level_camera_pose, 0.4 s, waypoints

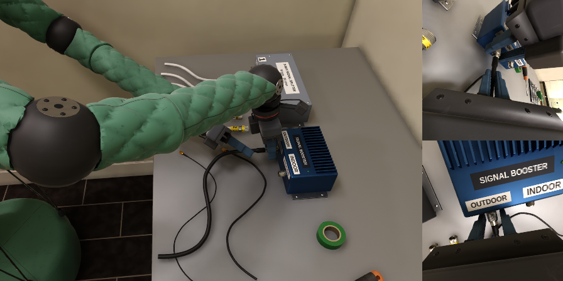R 159 746 633, 18 98 -12, 9 -14 -99, 31. L 98 747 627, 83 45 -34, 6 -67 -74, 9. Camera 1637, 0 75 67, 100 0 0
R540686408518598488509486401031 L525687407583545466506433426009

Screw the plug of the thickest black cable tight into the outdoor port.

R540686409523563426507423436031 L525687407583545467506433426007
